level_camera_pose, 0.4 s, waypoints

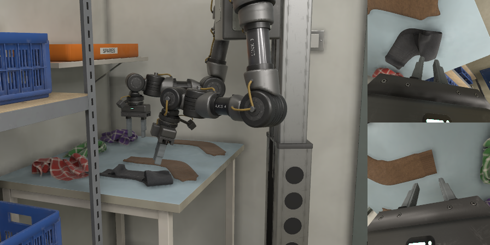R -193 354 1679, 0 100 0, -93 0 38, 50. L -89 367 1345, -29 95 7, 18 13 -98, 24. Base. Camera 1236, 0 18 98, 100 1 0
R452588670500600500407500538050 L478592586471595507518513402024 B500500500

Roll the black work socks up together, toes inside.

L479592582471594515519521404024
